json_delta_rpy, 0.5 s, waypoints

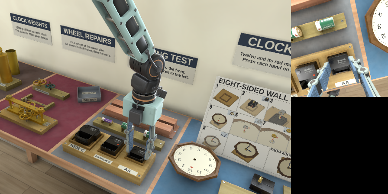R 513 -101 61, 0 0 -100, 46 -89 0, 49. Camera 163 -526 575, 55 66 -51, 80 -60 9

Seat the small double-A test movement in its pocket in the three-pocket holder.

{"arm": {"position": {"x": 0.1, "y": 0.2, "z": -0.1}, "rotation": {"roll": 0.2, "pitch": -0.2, "yaw": 0.4}, "grip": 0.47}}
